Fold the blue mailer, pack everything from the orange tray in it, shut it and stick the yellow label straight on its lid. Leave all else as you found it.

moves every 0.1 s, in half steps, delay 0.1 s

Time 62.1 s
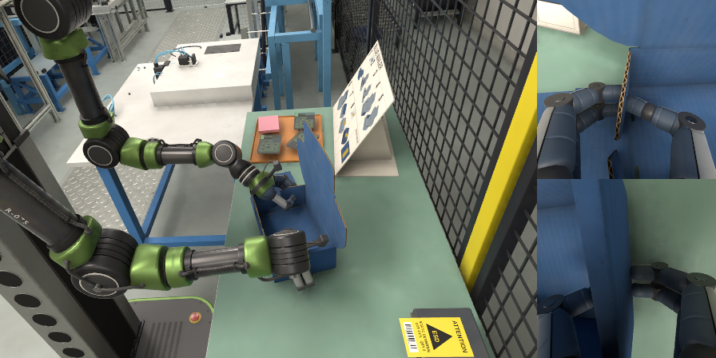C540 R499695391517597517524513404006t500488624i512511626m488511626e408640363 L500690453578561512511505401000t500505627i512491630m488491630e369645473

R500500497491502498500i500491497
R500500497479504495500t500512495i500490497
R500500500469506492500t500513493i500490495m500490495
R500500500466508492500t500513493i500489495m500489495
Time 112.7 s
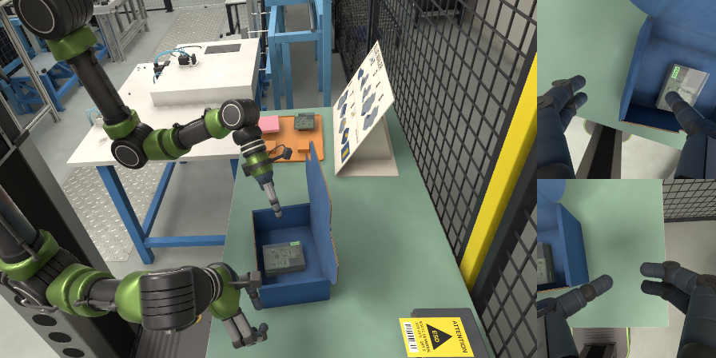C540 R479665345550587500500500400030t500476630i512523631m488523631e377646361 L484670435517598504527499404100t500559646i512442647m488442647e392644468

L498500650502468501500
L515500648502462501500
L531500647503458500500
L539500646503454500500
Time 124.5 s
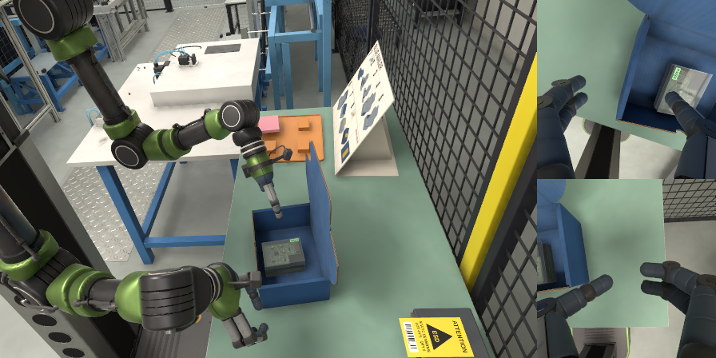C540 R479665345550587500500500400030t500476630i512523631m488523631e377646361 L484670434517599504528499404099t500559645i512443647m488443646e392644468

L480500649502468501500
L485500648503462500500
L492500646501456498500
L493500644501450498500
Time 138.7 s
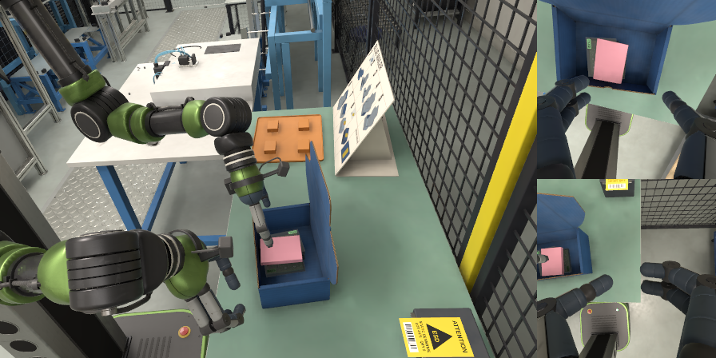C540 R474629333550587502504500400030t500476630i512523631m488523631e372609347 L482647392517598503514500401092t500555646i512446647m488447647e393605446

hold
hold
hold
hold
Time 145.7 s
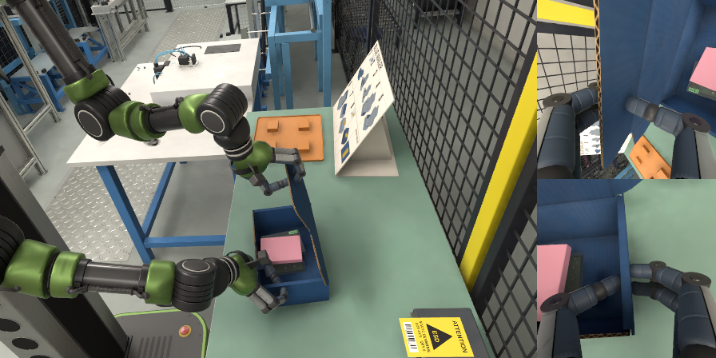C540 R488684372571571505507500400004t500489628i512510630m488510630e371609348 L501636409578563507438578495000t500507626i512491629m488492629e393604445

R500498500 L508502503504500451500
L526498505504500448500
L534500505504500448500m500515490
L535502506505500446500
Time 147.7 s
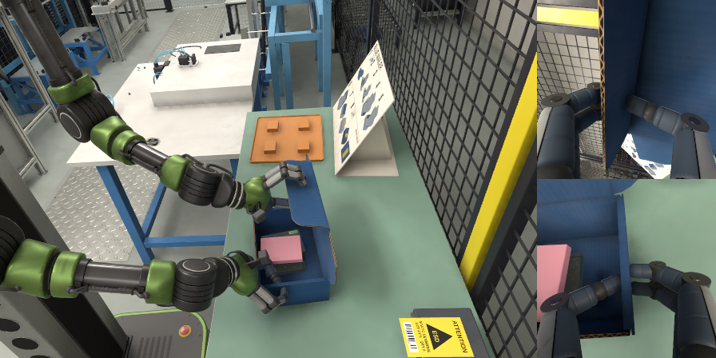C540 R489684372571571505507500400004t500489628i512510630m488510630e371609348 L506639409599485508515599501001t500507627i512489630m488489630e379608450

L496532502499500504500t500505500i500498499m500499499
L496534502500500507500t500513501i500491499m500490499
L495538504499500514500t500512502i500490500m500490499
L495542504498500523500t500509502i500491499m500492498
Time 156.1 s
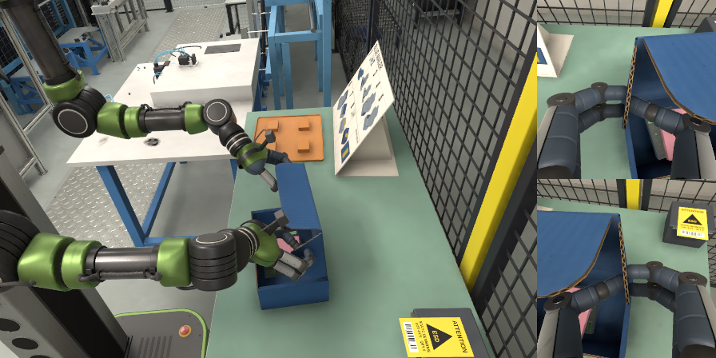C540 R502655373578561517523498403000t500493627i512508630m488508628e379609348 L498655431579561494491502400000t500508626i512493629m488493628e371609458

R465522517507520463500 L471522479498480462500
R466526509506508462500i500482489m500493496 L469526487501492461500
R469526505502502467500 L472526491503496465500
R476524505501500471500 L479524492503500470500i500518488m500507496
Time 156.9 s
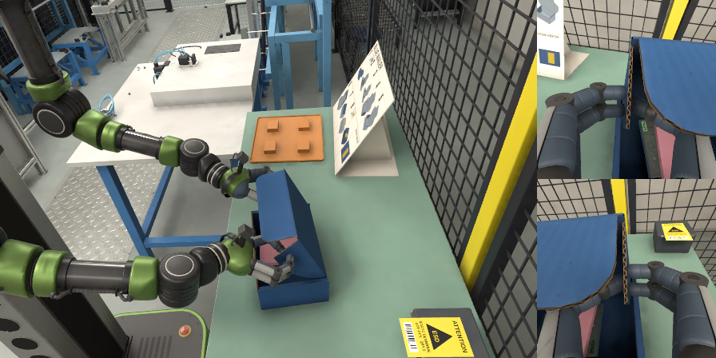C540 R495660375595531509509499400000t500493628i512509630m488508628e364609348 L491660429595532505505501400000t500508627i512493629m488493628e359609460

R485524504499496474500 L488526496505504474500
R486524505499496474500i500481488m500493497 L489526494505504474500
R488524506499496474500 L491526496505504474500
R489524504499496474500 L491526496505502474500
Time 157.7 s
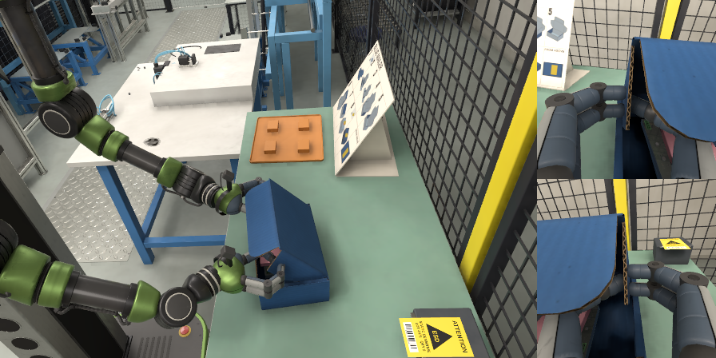C540 R491666374599506510510498401000t500493628i512509630m488508629e369609348 L487666428600507504503503400000t500508627i512493629m488493628e363609459

hold
hold
L502502497503500500500
hold
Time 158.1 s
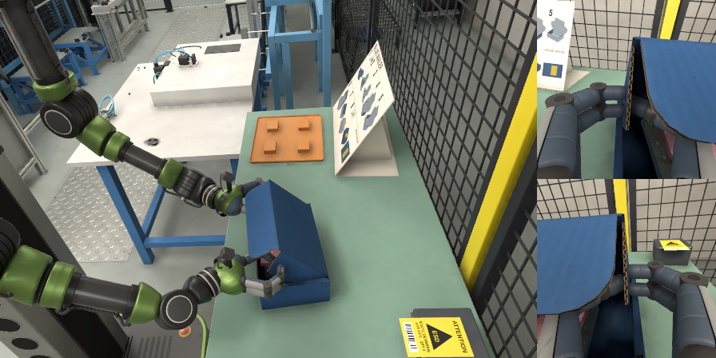C540 R491666374599505510510497401000t500493628i512508630m488508629e370609348 L487666429600506504504503400000t500508627i512493629m488493628e364609459

hold
R500498507
Lt500492495i500515491m500505498
Ri500481487 Lt500497498i500506497m500502499
Lt500501500i500499500m500499500
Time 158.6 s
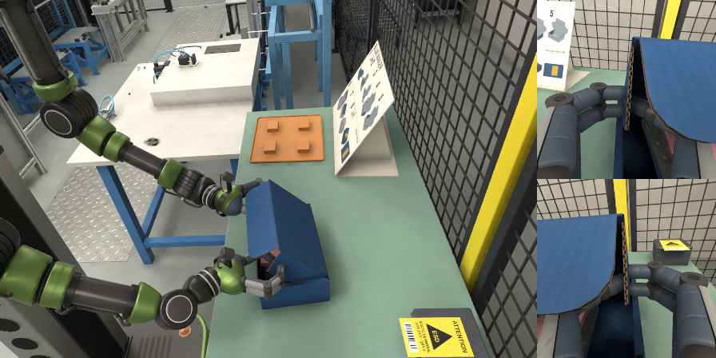C540 R491666374599505510510497401000t500493628i512508630m488508629e370609348 L487666429600506504504503400000t500508627i512493629m488493629e364609459

Lt500502500i500498500m500498500
Lt500503500i500498500m500497500
Lt500504500i500497500m500496500
Lt500508501i500492500m500491501
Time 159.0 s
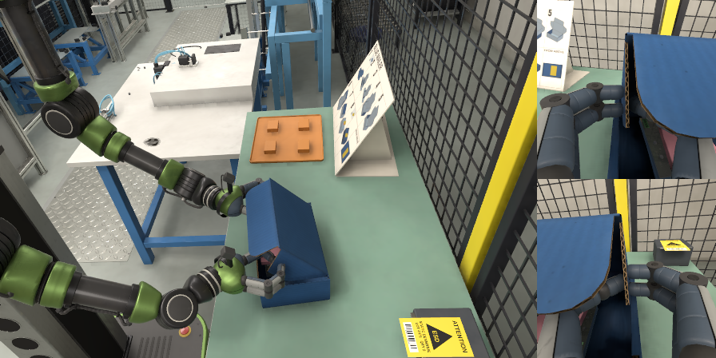C540 R491666374599505510510497401000t500493628i512508629m488508629e369609348 L487666428600506504504503400004t500511627i512489630m488490629e365609459

Lt500508502i500491500m500490501
Li500492501m500491502
Li500497501m500496501
L493498500t500502501i500500501m500500501
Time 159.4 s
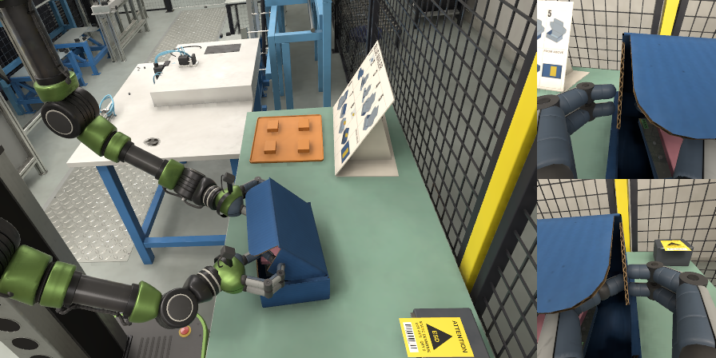C540 R491666375599505510510497401000t500493628i512508629m488508629e369609348 L487666428600506504503504400022t500519629i512480630m488479630e365609459

L461498499m500502500
L424498501i500501500
L393496510499500502500i500501500
L384490519499500504500
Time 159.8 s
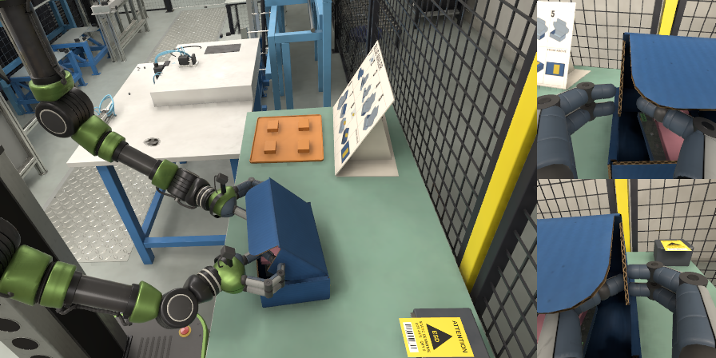C540 R491666375599505510511497401000t500493628i512508629m488508629e369609348 L481666428600506504504504400023t500520629i512480631m488481631e361609460

L409478520497500510500
L439468515498502516500
L464460511497502520500
L478456509498500523500
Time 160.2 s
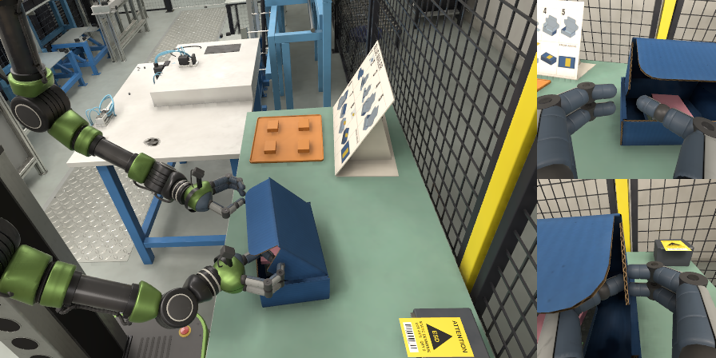C540 R491666375599505510511497401000t500493628i512508629m488508629e370609348 L467663431599512503503503400022t500520629i512481631m488481631e345607464

L486454505498500523500
Rt500513491i500481486m500494497 L492452501498500523500
L496452499495500524500
L500454497495498524500
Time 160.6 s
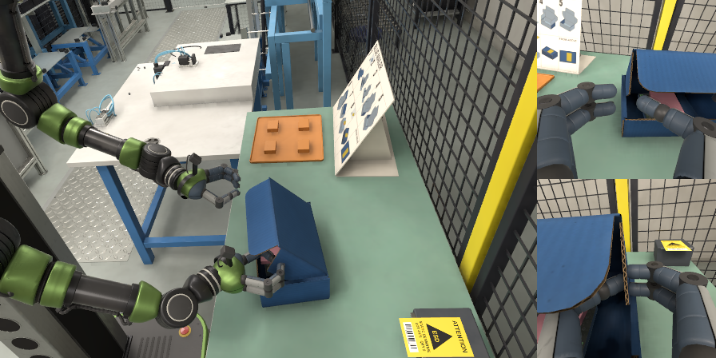C540 R491666375599505510511497401000t500493628i512508629m488508629e370609348 L465657431597525502502502400022t500520629i512481631m488481631e336604466

L505456494495500524500
L509460492497500525500
L510462490497500525500
L513464489498498526500
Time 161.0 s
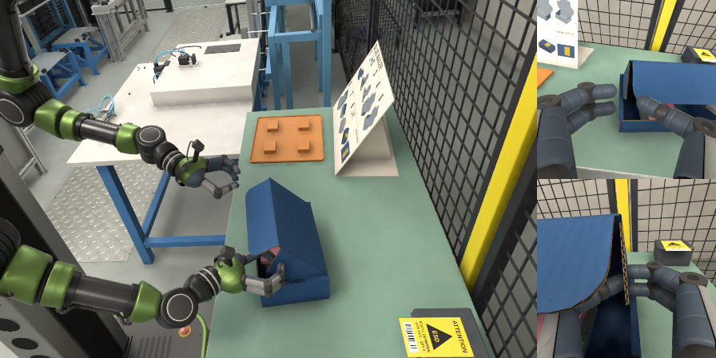C540 R491666375599505510511497401000t500493628i512508629m488508629e370609348 L466650430593537501501500400022t500520629i512481631m488481631e334603467

L521472485498498526500
L533478479497498525500
L541484475497500525500
L550488470495500526500
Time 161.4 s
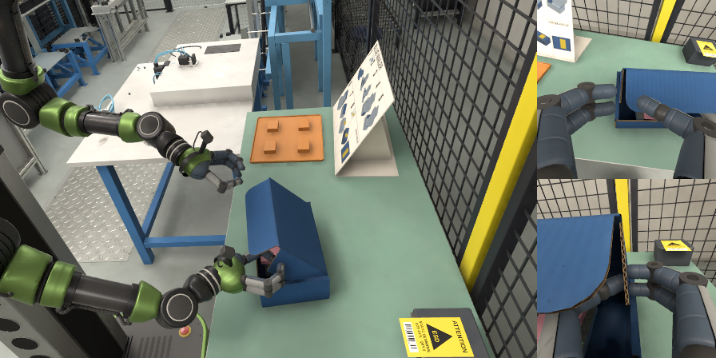C540 R491666375599505510511497401000t500493628i512508629m488508629e370609348 L469646428588548501502499400022t500520629i512481631m488481631e337604466

L571490458495500534500
L593494444495500541500
L611494433494500545500
L618496428494500548500
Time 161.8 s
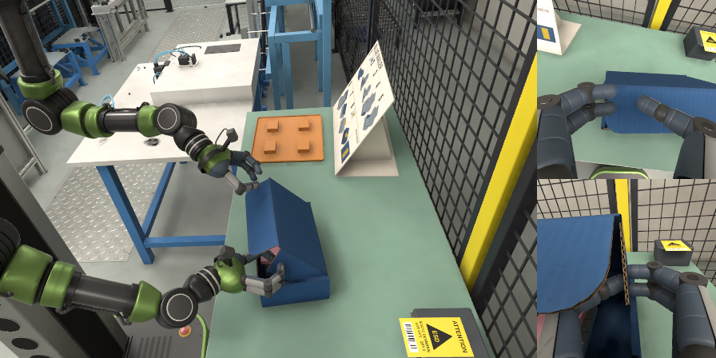C540 R491666375599505510510497401000t500493628i512508629m488508629e370609348 L479645421578562500502497400022t500520629i512481631m488481631e352608463

L615500425493500550500
L599506429493500550500
L564518440494500542500
L526532452495500534500
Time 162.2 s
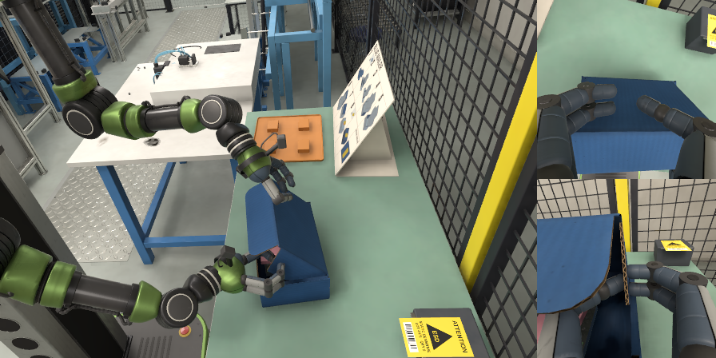C540 R491666375599505510511497401000t500493628i512507629m488508629e369609348 L498647408557582497504494400022t500520629i512481631m488481631e380608454

Ri500481485m500495498 L495542464497500525500
L479544472497500520500
L479532482
L486518492
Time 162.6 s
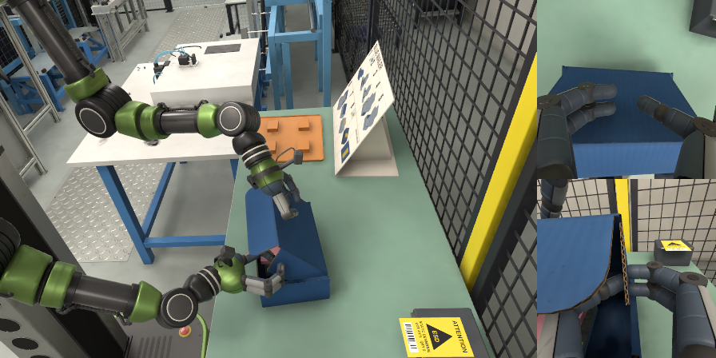C540 R491666375599505510511497401000t500493628i512507629m488508629e369609348 L499652403545589496505493400022t500520629i512481631m488481631e391606450

hold
hold
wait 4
L497496500
hold
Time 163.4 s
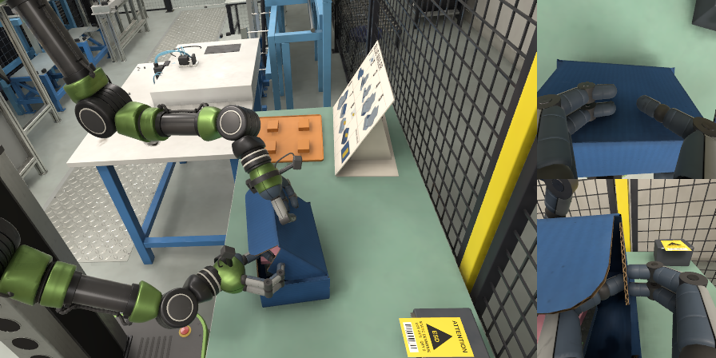C540 R491666375599505510511497401000t500493628i512507629m488508629e369609348 L497655402543590495505493400022t500520629i512481631m488481631e391606450

hold
hold
Rt500510494i500485489m500496499 L498498503
Rt500503498i500494497m500499500 L496498505
Rt500499500i500501500m500501500 L495498506
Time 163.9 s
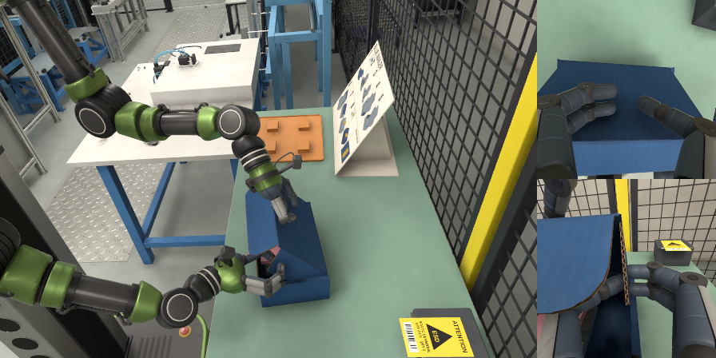C540 R491666375599505510511497401000t500493628i512507629m488508629e369609348 L497654402543590495505493400022t500520629i512481631m488481631e391606450

Rt500498500i500502500m500502500 L495500506
Rt500497500i500503500m500503500 L495500506
R493498500t500496500i500504500m500504500 L495500506
R462498494t500490500i500509500m500509500
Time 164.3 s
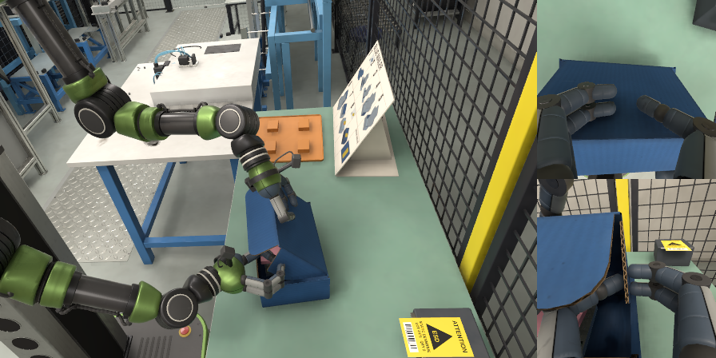C540 R491666375599505511511496401004t500490628i512510630m488510629e369609348 L497654403543590495505492400022t500520629i512481631m488481631e390606450

R426498490500498500500t500491501i500508501m500508501
R393494490500494500500
R381486499503490500500
R399458522504482501500
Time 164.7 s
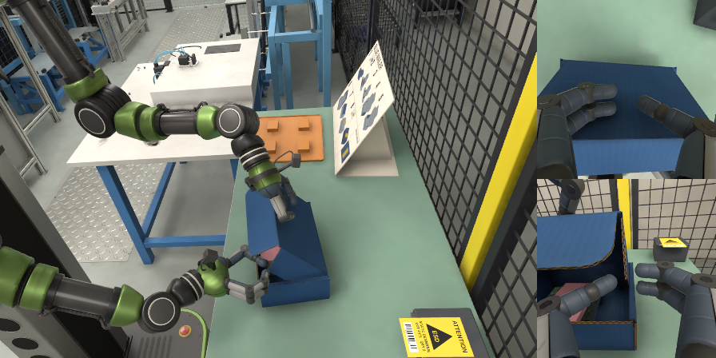C540 R480666374599506512513496401021t500480629i512518630m488518630e361609348 L497654403543590495505492400022t500520629i512481631m488481630e390606451

R428430547506474502500i500501500
R465412568506470502500
R492416581504470501500
R510432587504474501500 Lm500499500
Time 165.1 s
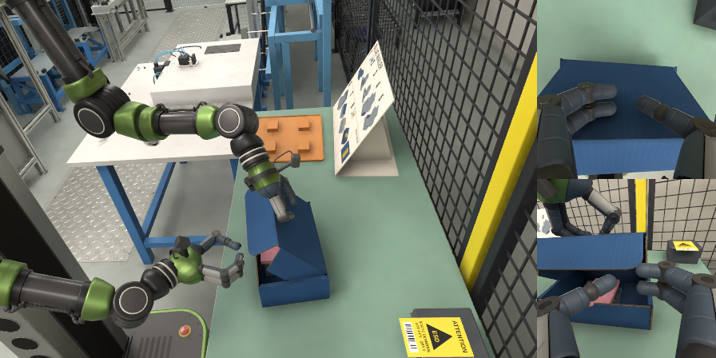C540 R469656381597506525525500403022t500480629i512519631m488519630e347607347 L496654403543590495505493400022t500520629i512481631m488481630e390606451

R520450587504478501500
R528464587502482501500
R528474583502486501500 Lm500499501
R521482563
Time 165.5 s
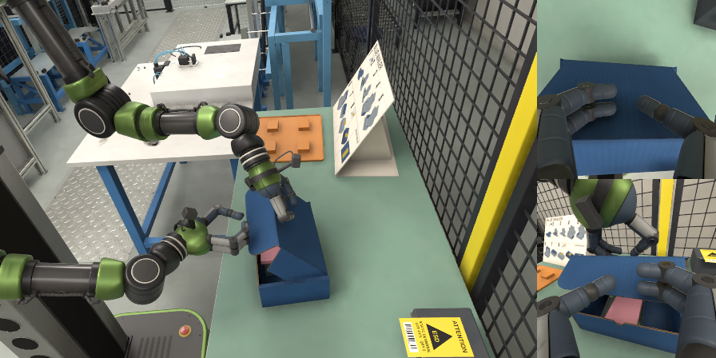C540 R473648395593507536536501407022t500480629i512519631m488519630e349607345 L497655403543590495505493400022t500520629i512481631m488481630e390606451

Lm500499501
hold
hold
hold
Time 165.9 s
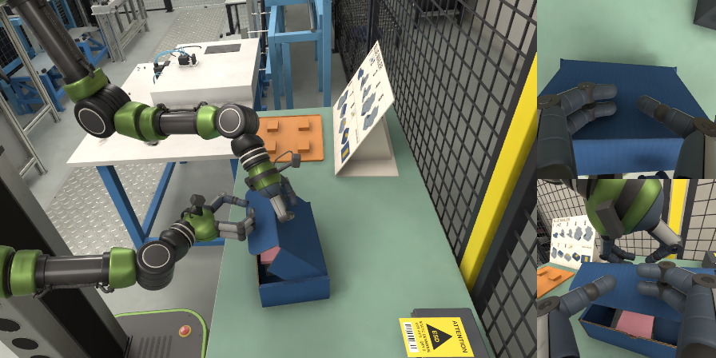C540 R475647401592507539539502408022t500480629i512519631m488519630e354608344 L497655403543590495505493400022t500520629i512481631m488481631e390606451

Lm500498500
R499500502
R503514502
R506528502500498500500
R507536500 L494500501m500499501
R506536499 L492502501
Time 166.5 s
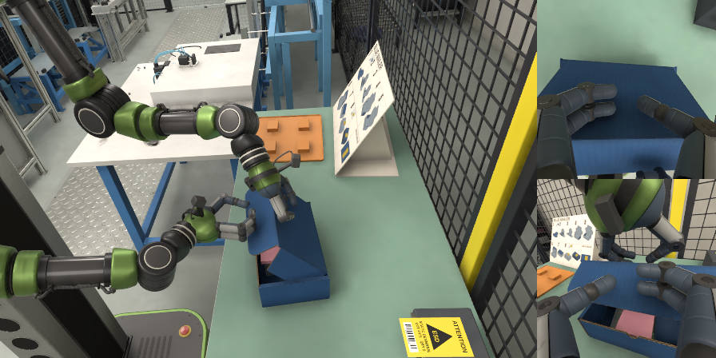C540 R475649401592507539539502408022t500480629i512519631m488519630e355608344 L497655403543590495505493400022t500520629i512481631m488481630e390606451

R503534500 L490504500
R502534501m500501501 L490506500
R502536501 L487508501
R500542500 L483512500
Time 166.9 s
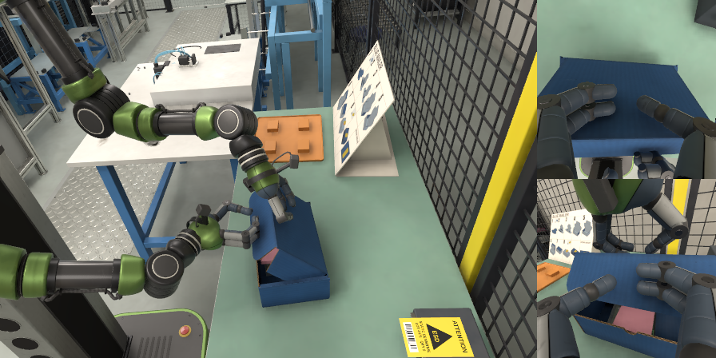C540 R476654401592506540540502408022t500480629i512519631m488519630e359609345 L496655403543590495505493400023t500520629i512481631m488480631e389606451

R500542500 L481516499
R502542501 L481518499
R499540502 L480518497
R497536500 L478520499
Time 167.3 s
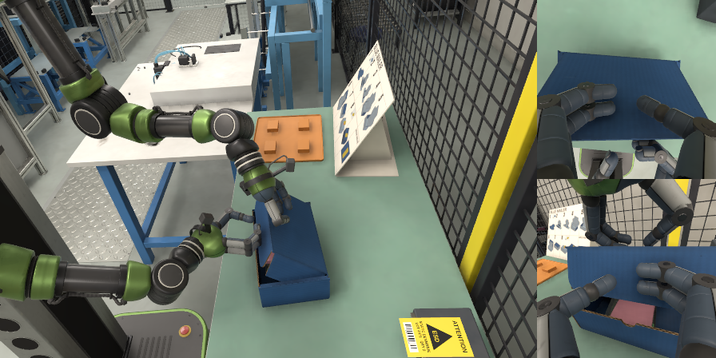C540 R476661401592506540540502408022t500480629i512519631m488519631e363609346 L493657403543590495505493400023t500520629i512481631m488480631e387607451

R497534500 L481520499m500501500
R496532499 L481520499
R493528500 L484518498
R490524500 L486518499
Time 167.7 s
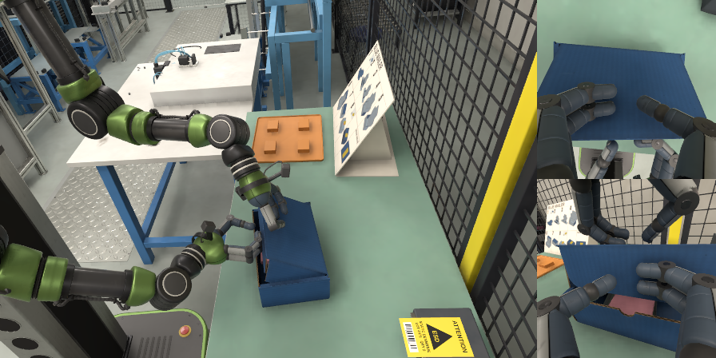C540 R476666401592507539539502408022t500480629i512519631m488519631e366609347 L491660403543590495505493400023t500520629i512481631m488480631e385607452

R488520499 L487516501m500500499
R486518499 L488516499500498500500
R480510500 L488514499
R471502499 L491512498
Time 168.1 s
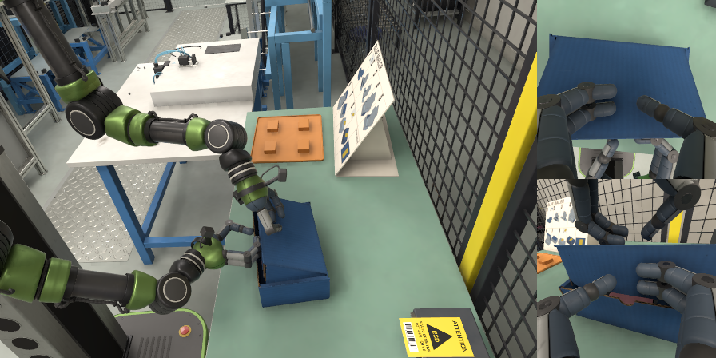C540 R475670401592507539539502408022t500480629i512519630m488519631e368609348 L489663403543590495505493400022t500520629i512481631m488481630e383608452

R455490497 L488516499499500502500
R444482496 L488522499499500504500m500500501
R451482496 L488518499
hold
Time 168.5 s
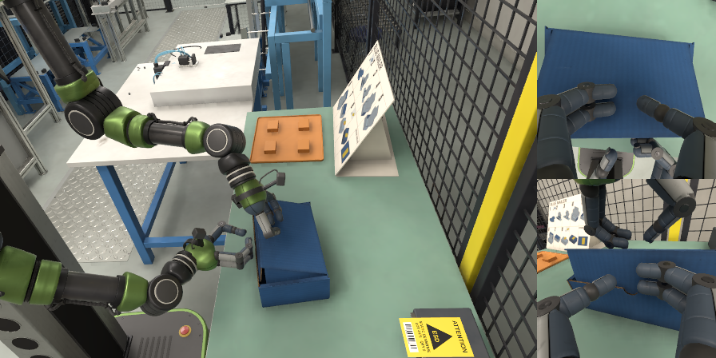C540 R469670401592507540540502408022t500480629i512519630m488519631e362609346 L488666402542591495505493400022t500520629i512481631m488481630e383608452

L496504499499500502500
Lm500500501
hold
hold
